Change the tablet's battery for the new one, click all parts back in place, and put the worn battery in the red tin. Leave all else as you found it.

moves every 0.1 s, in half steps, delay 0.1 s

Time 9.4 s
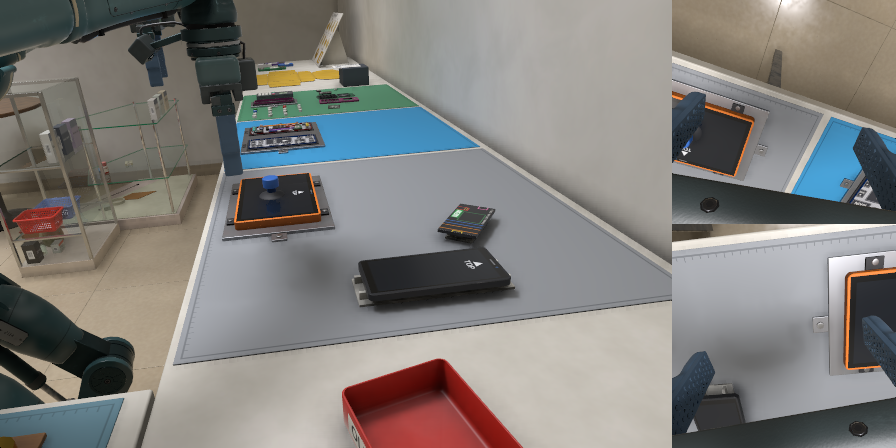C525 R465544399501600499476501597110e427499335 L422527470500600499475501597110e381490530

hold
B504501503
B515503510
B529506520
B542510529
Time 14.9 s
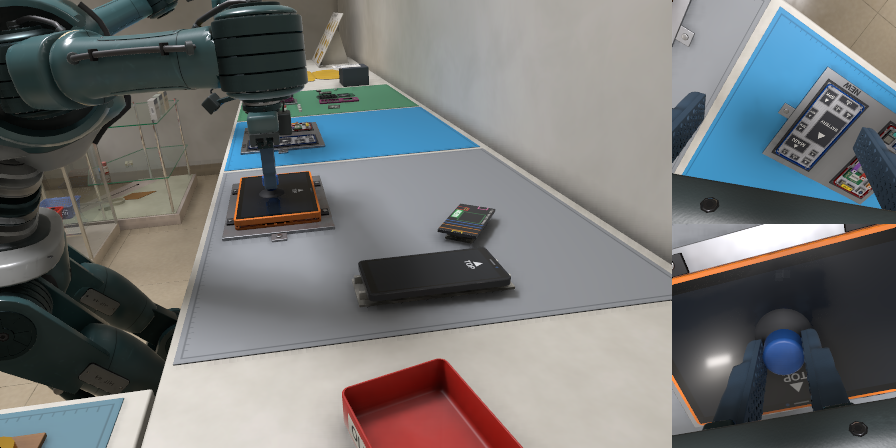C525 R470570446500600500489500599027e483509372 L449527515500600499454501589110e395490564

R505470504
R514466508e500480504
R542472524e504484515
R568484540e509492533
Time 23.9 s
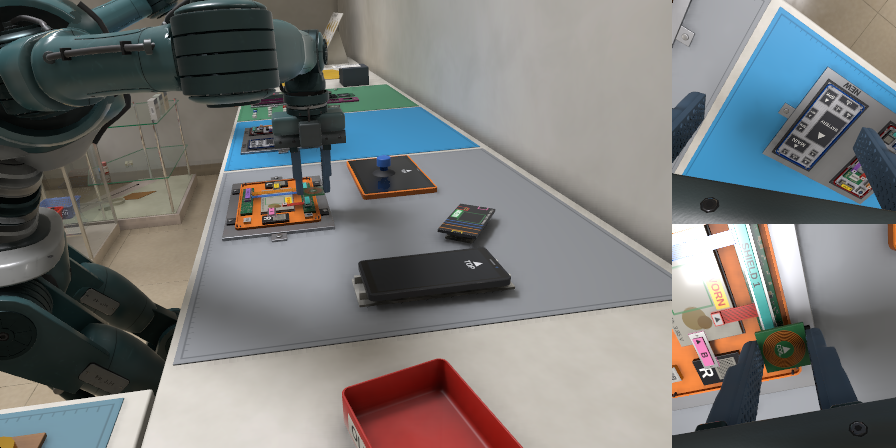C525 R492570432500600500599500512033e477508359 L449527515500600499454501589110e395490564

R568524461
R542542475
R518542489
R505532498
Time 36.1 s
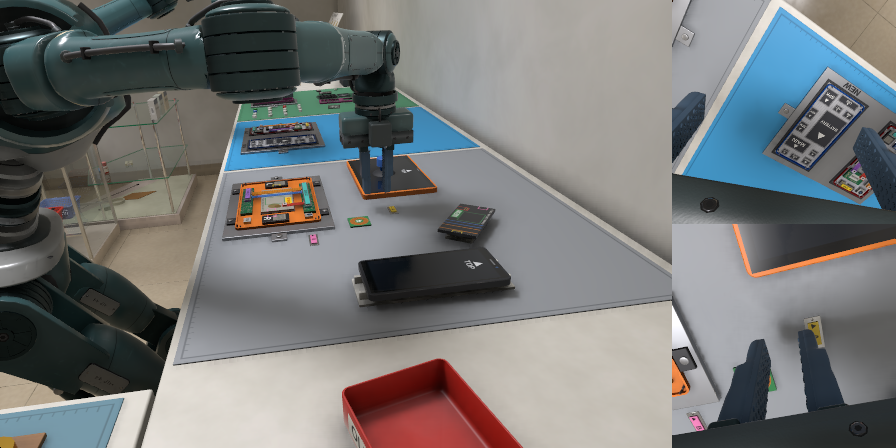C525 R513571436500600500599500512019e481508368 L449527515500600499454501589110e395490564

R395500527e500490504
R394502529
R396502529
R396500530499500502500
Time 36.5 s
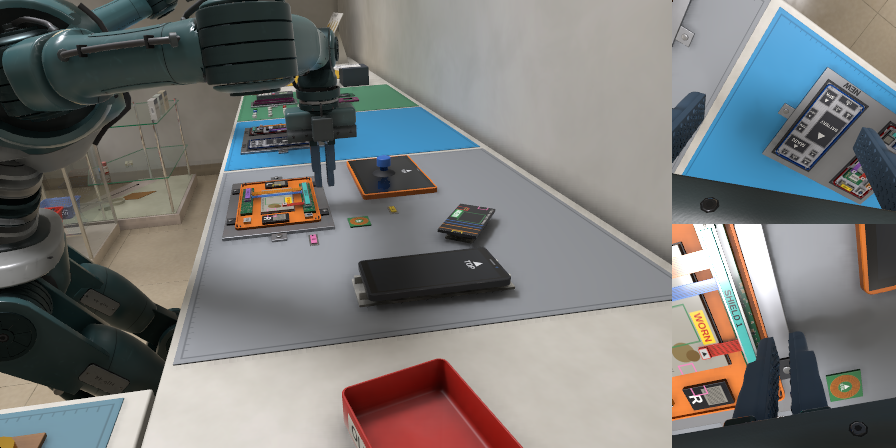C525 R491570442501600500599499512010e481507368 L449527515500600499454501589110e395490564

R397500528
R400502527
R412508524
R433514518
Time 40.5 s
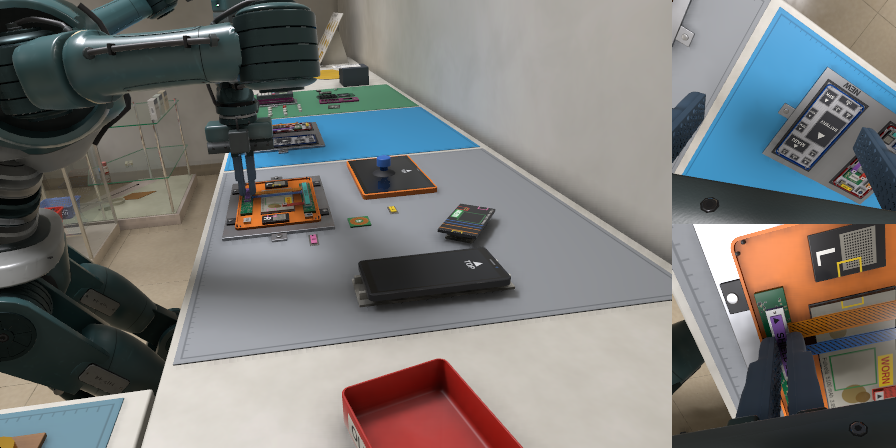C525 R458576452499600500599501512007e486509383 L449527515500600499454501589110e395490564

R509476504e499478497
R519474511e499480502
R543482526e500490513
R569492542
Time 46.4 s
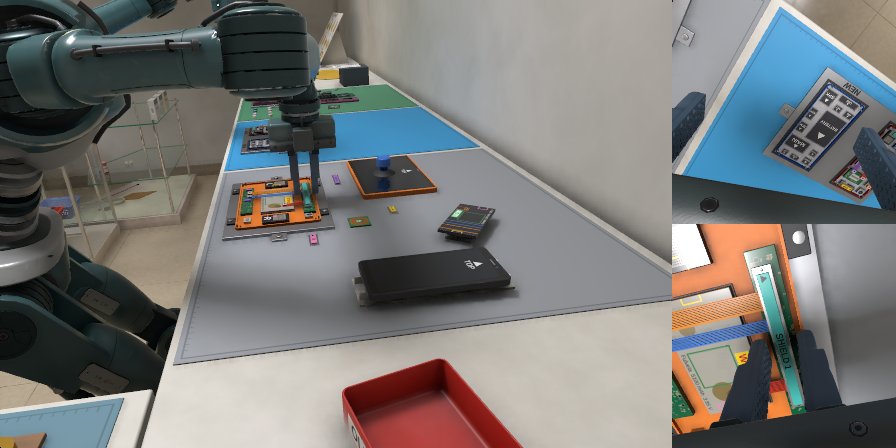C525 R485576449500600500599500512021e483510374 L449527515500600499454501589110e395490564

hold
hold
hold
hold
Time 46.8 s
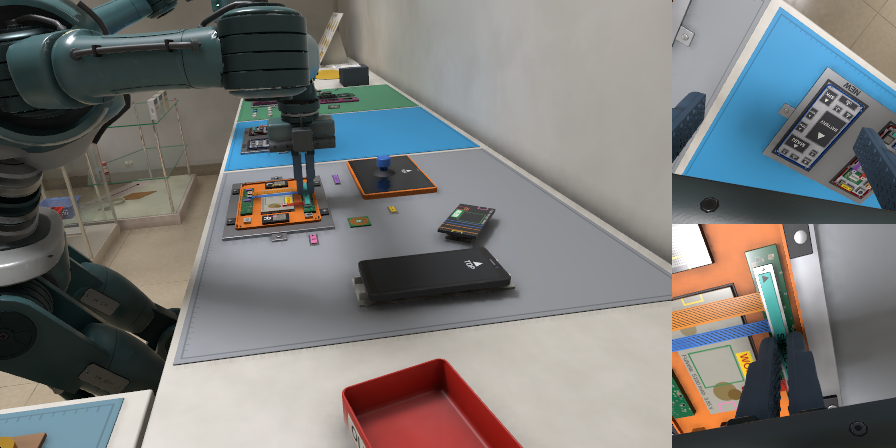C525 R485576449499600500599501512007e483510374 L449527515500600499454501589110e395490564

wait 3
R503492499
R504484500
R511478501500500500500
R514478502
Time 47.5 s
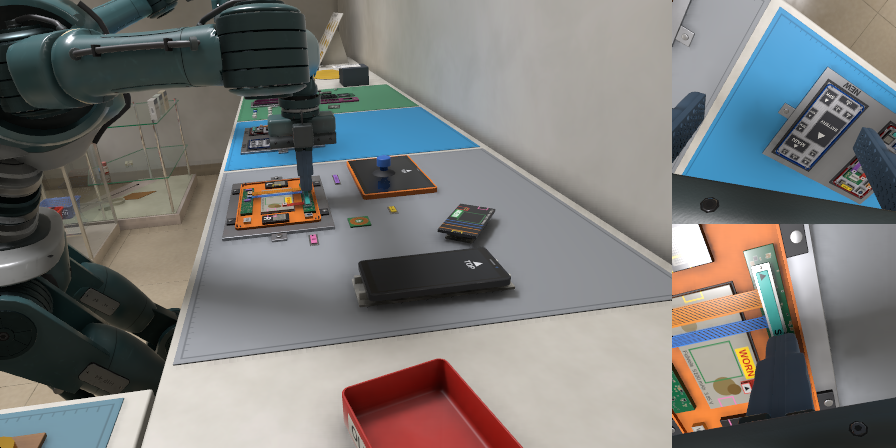C525 R486574449500600500599500512000e483509374 L449527515500600499454501589110e395490564

R508488502
hold
R500500500500500500510
R496502500
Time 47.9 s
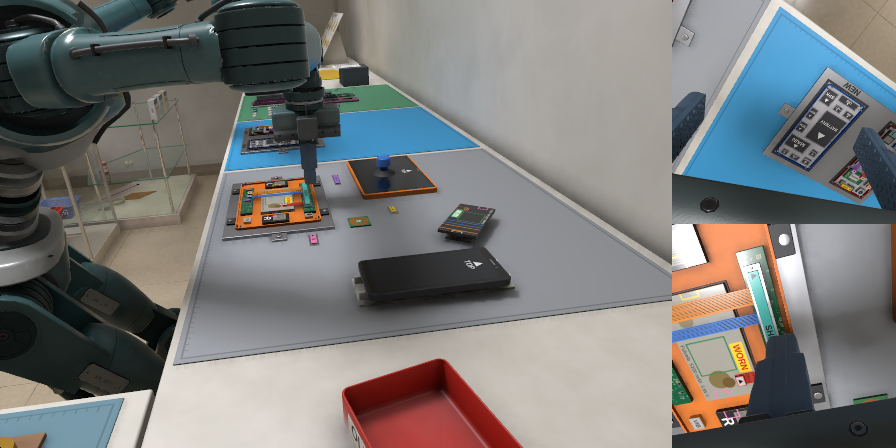C525 R487571449500600500599500512000e483508374 L449527515500600499454501589110e395490564

R490506498
R487512499
R489516499
R494516499
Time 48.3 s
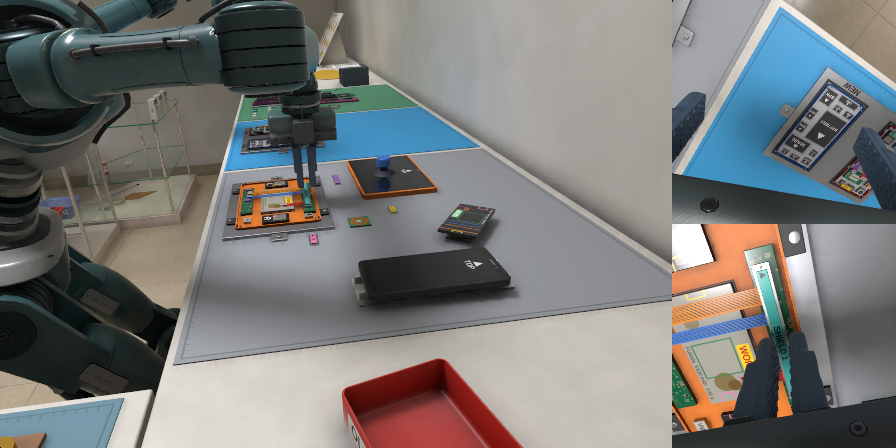C525 R486573449500600500599500512010e483508374 L449527515500600499454501589110e395490564

R498514499
R500510500
R500506500
R500504500
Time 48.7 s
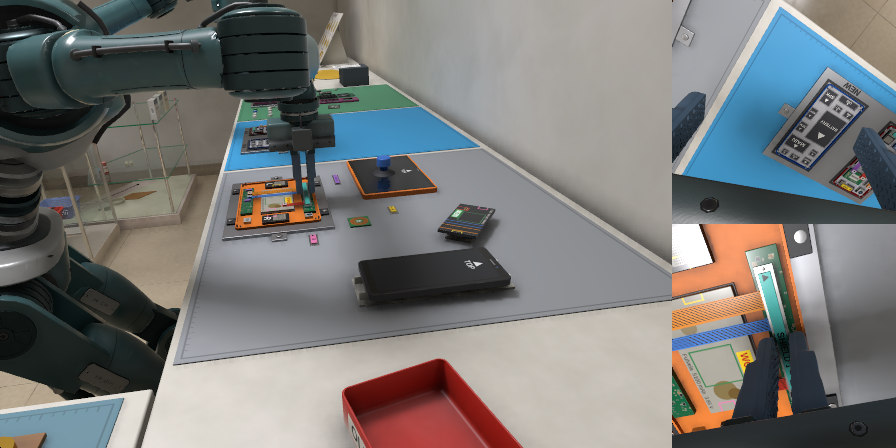C525 R485576449500600500599500512010e483510374 L449527515500600499454501589110e395490564

R500504500
hold
R500502500500500500490
hold
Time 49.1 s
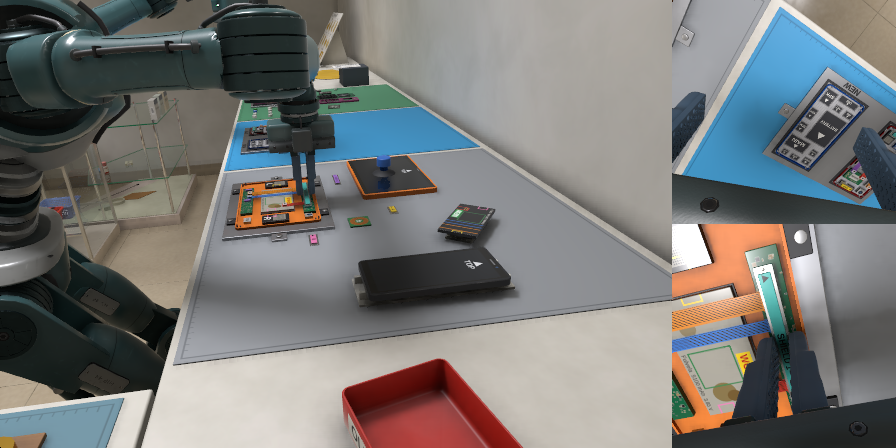C525 R485576449500600500599500512010e483510374 L449527515500600499454501589110e395490564

hold
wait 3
R500494500
R502486501
R511474501
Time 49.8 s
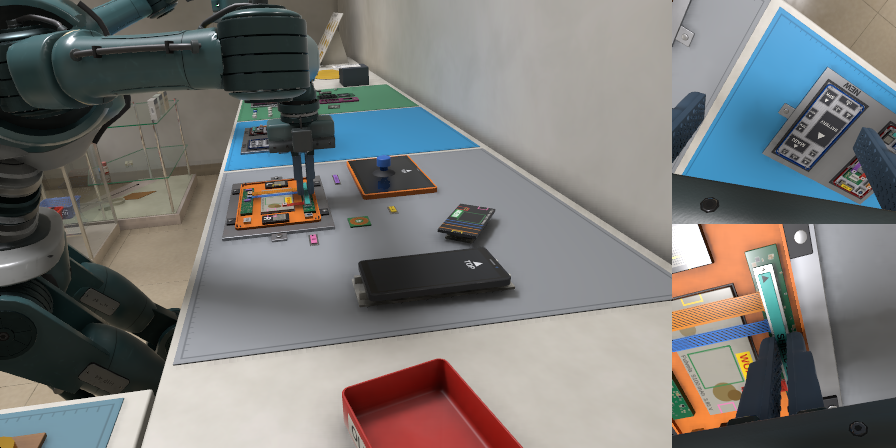C525 R485576449500600500599500512007e483510374 L449527515500600499454501589110e395490564

R525470503
R556482508
R577500513
R566524510
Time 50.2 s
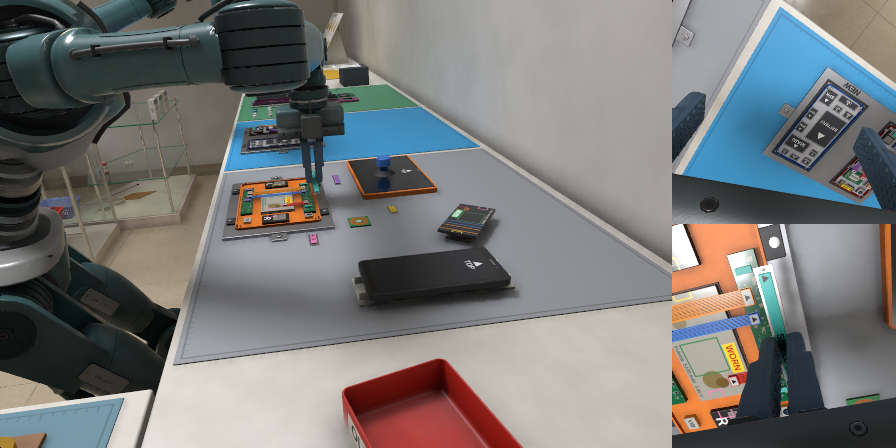C525 R491571449500600500599500512007e484508375 L449527515500600499454501589110e395490564

R537540506
R516538503
R504528502
R500518500
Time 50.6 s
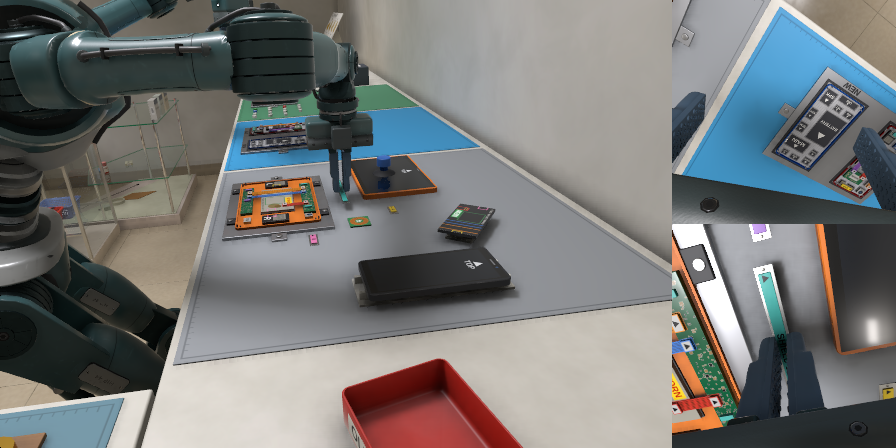C525 R501577451500600500599500512007e485511378 L449527515500600499454501589110e395490564

R500512500
hold
hold
hold
R500500500500500500514
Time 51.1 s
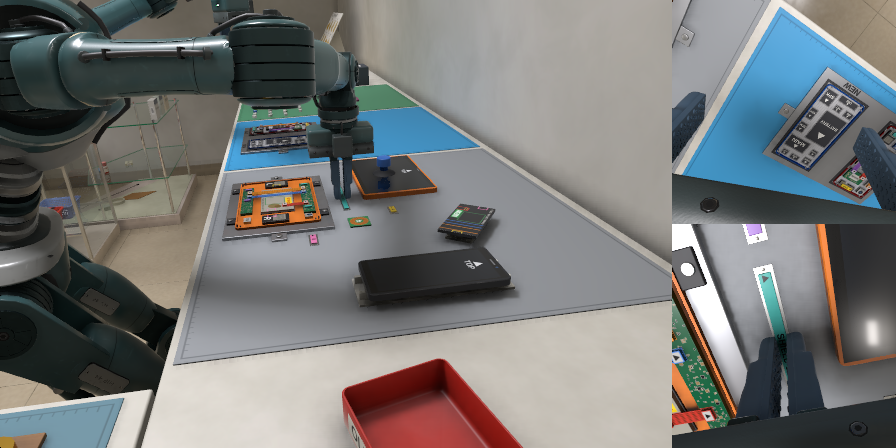C525 R501580451500600500599500512007e485513379 L449527515500600499454501589110e395490564

hold
hold
hold
R500496500
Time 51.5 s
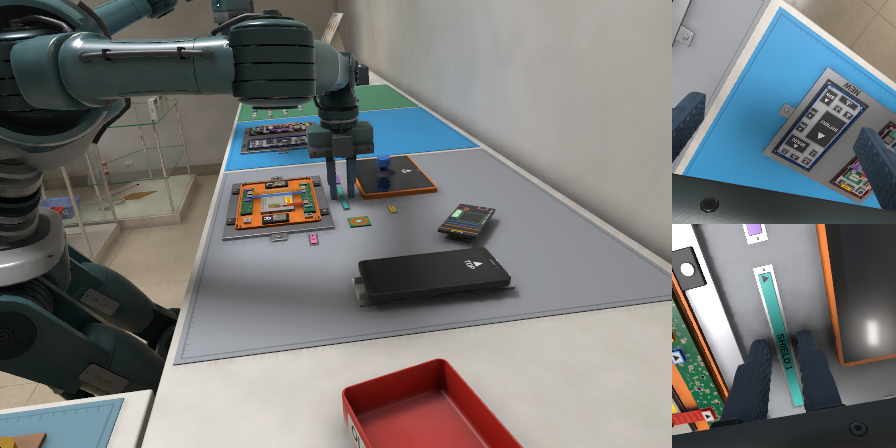C525 R501580451500600500599500512021e485513379 L449527515500600499454501589110e395490564

R498480499
R495462496500500500531e497476492
R473456483
R448460470
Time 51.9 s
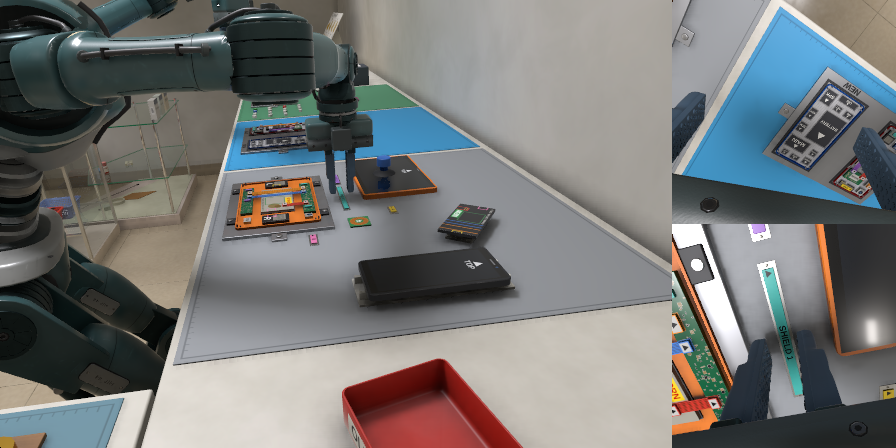C525 R501576450500600500599500512022e484510378 L449527515500600499454501589110e395490564

R430476457
R422496453
R438512463
R459524475
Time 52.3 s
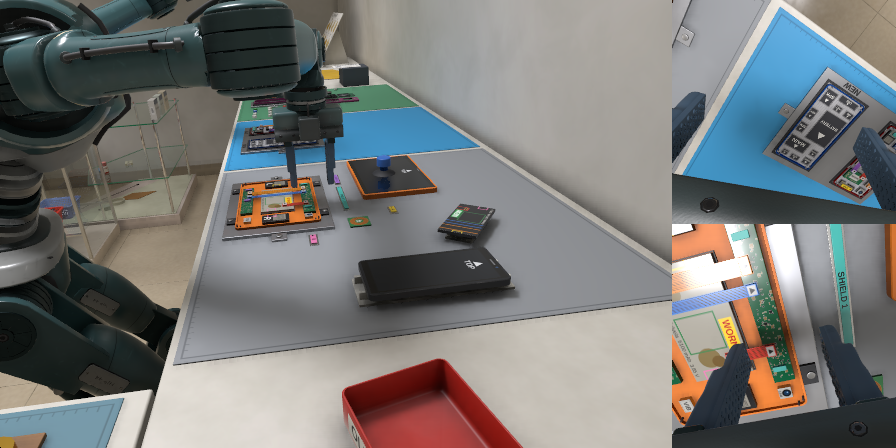C525 R486571442500600500599500512052e481508368 L449527515500600499454501589110e395490564

R479526488
R493522497
R498516499
R502512501
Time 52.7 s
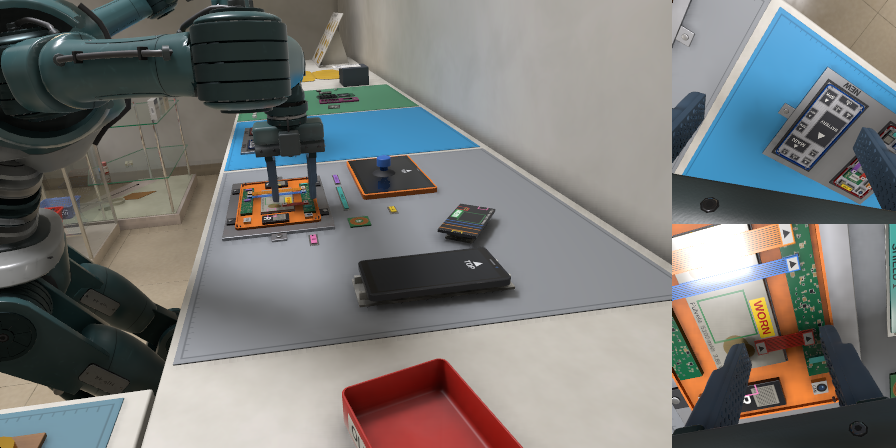C525 R480575439500600500599500512052e479510364 L449527515500600499454501589110e395490564

hold
R500504500
R500502500500500500483
hold
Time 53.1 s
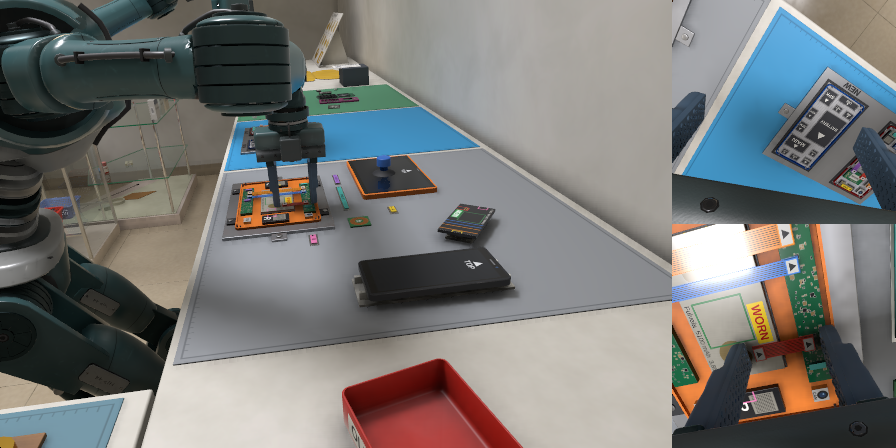C525 R481577439500600500599500512052e480511365 L449527515500600499454501589110e395490564

hold
hold
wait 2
R500492500
R500484500
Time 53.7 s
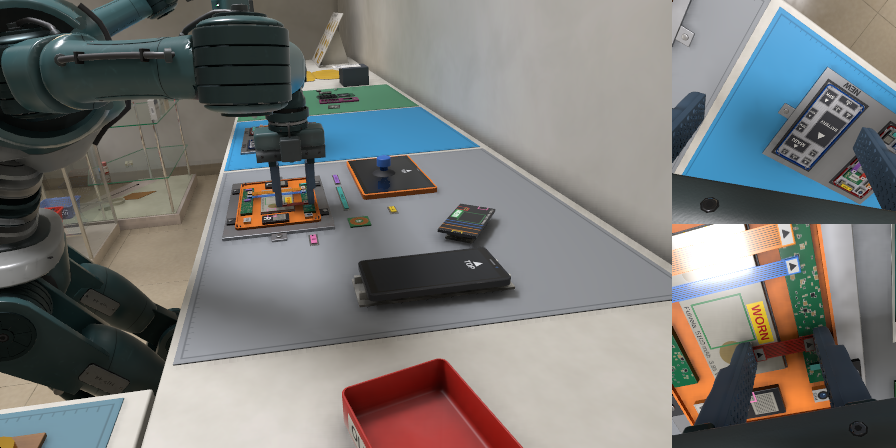C525 R481577439500600500599500512043e480511365 L449527515500600499454501589110e395490564

R508472497
R522468495
R554476487e494484489
R585488482
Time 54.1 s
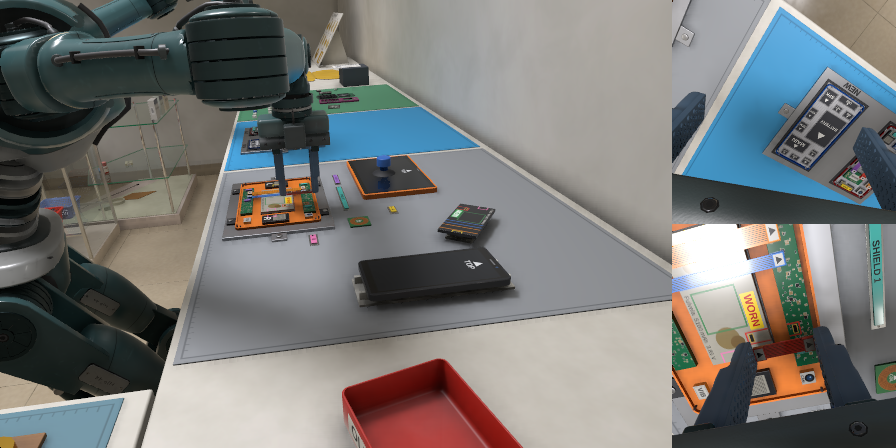C525 R484571438500600500599500512043e479509364 L449527515500600499454501589110e395490564

R600498478
R599510477
R572526482501500498500
R542542491
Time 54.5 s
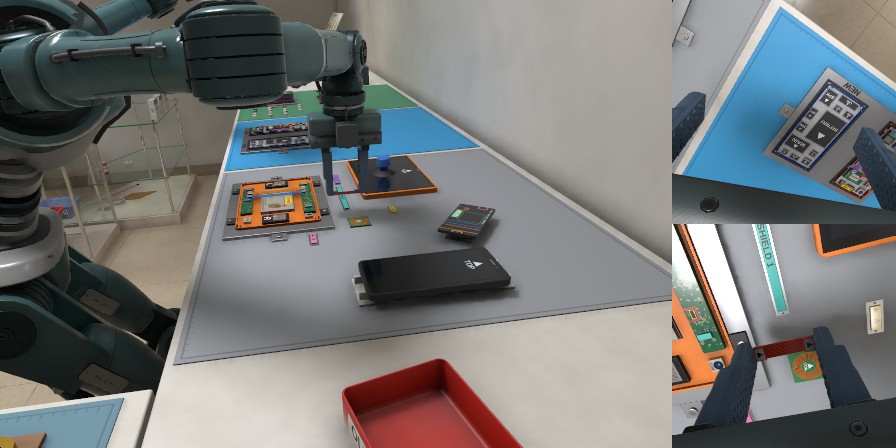C525 R505572433499600500599501511043e479509363 L449527515500600499454501589110e395490564

R517540497
R504528500
R500518500
R500512500
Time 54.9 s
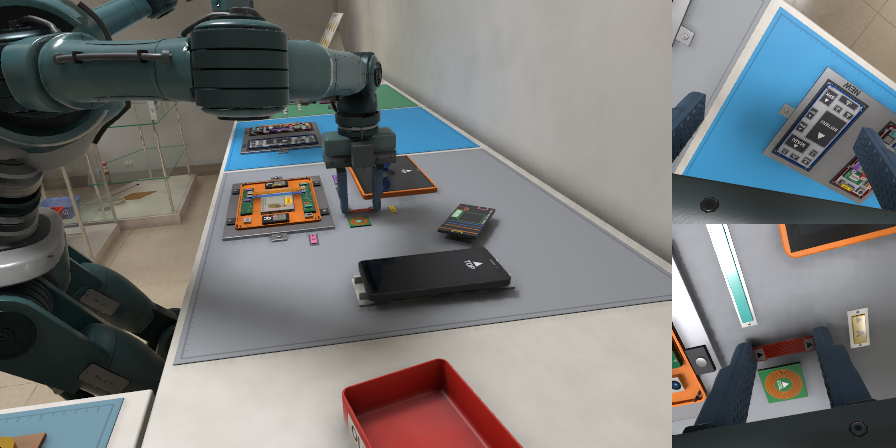C525 R508579432500600500599500512043e479512364 L449527515500600499454501589110e395490564

hold
R499502502
hold
hold
R500502500500500500510
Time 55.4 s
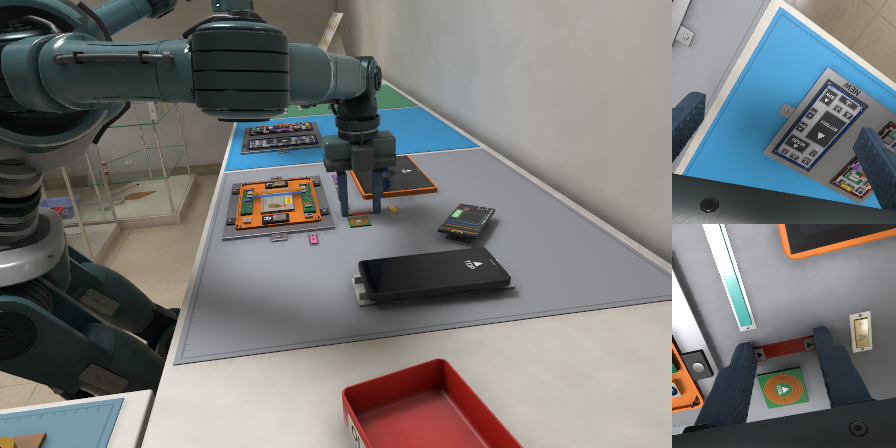C525 R508580432500600500599500512043e479512364 L449527515500600499454501589110e395490564

R500502500500500500509
hold
hold
R500498500
R500480500
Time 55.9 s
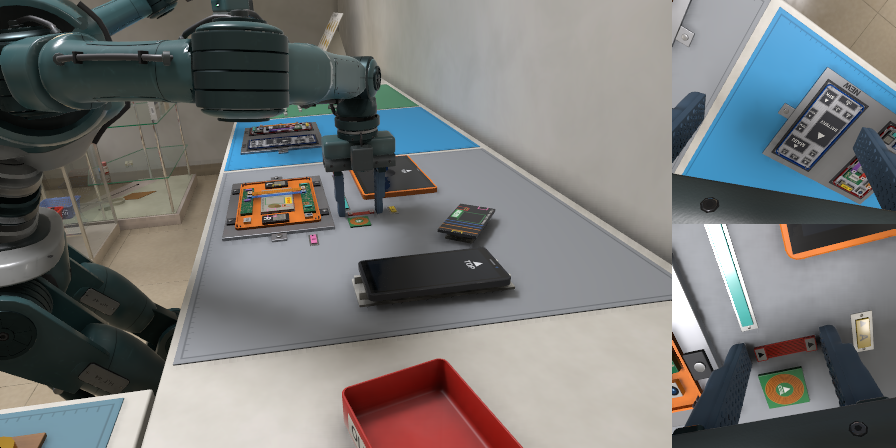C525 R508580432500600500599500512052e479512364 L449527515500600499454501589110e395490564

R494460504500500500540
R467452515500500500540
R438458531500500500540
R416476543500500500540e508482521
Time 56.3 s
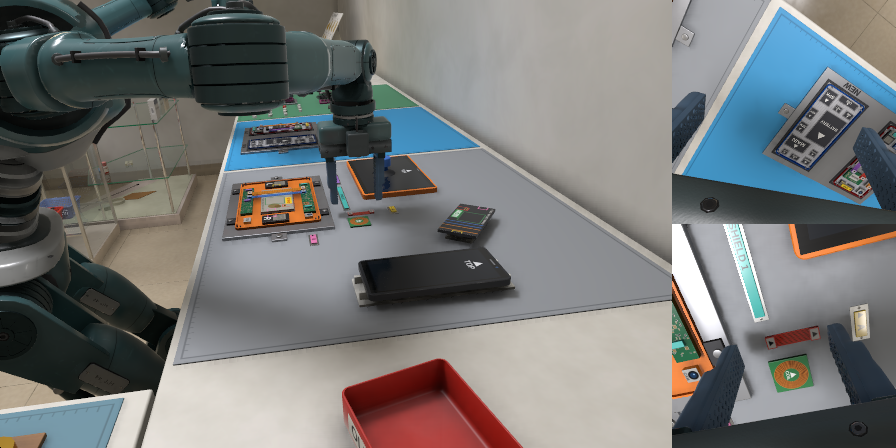C525 R507575433500600500599500511063e479510364 L449527515500600499454501589110e395490564

R406492547500500500534
R401500547
R404502546499500502500
R418510539
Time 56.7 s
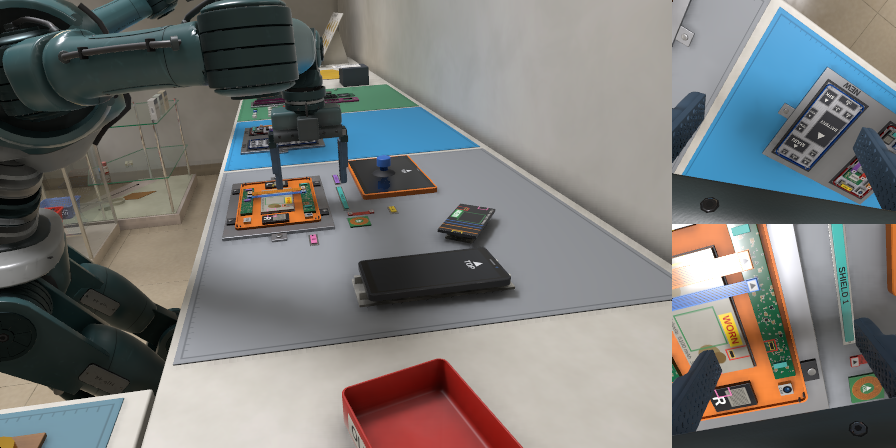C525 R485570444501600500599499512103e481507369 L449527515500600499454501589110e395490564

R438518531
R463524518
R488524508
R497520501
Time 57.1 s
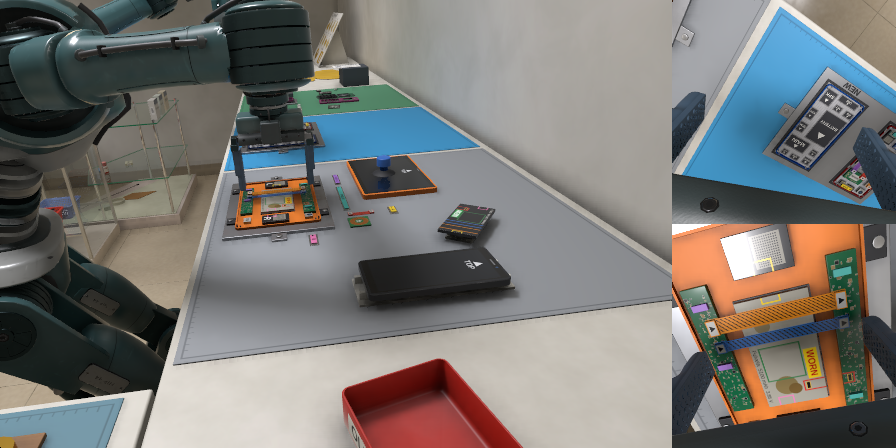C525 R472574451500600500599500512110e484509378 L449527515500600499454501589110e395490564

R500514500
R500508500
R502504501
hold
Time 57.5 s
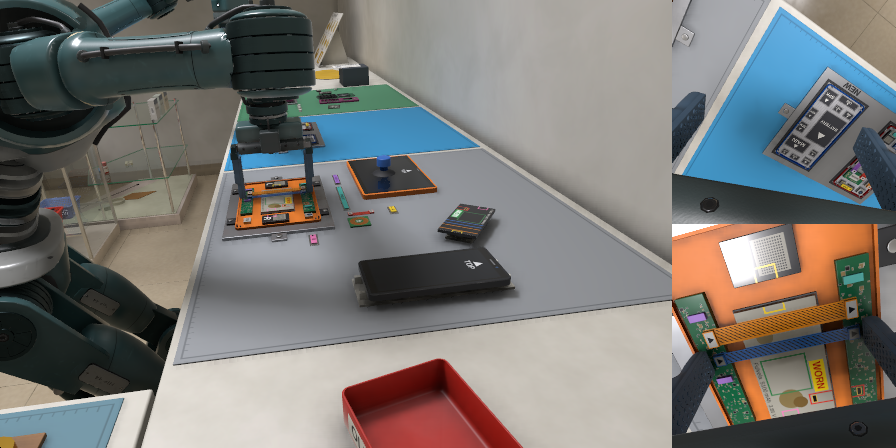C525 R471577451500600500599500512110e485510378 L449527515500600499454501589110e395490564

R500502500
R498502499500500500487
hold
hold
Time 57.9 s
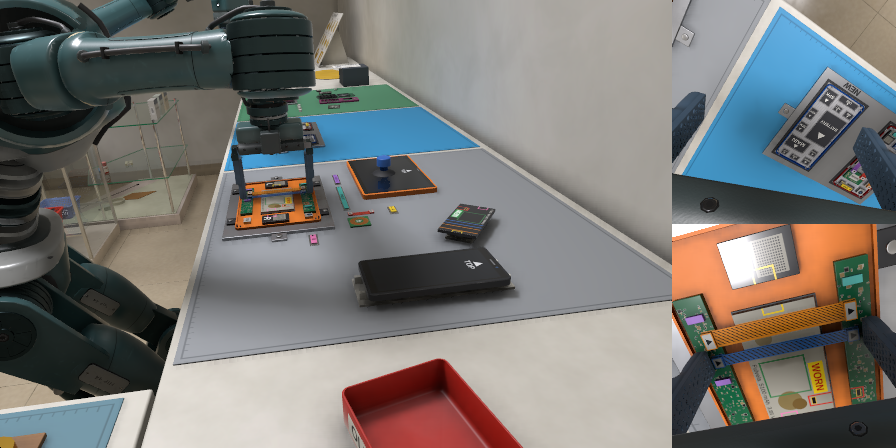C525 R471577452500600500599500512106e485511378 L449527515500600499454501589110e395490564

R500500500
hold
hold
R500492500
R502484501
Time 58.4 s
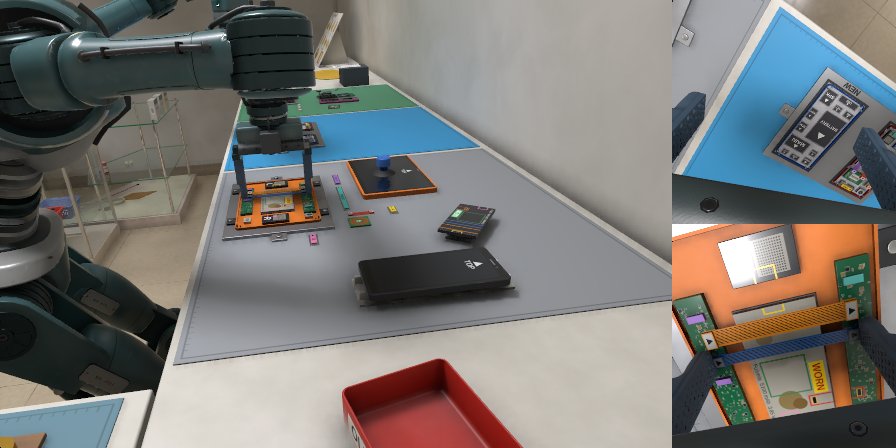C525 R471577451500600500599500512105e485511378 L449527515500600499454501589110e395490564

R509474500
R522468495
R553474489
R584488486e493490477
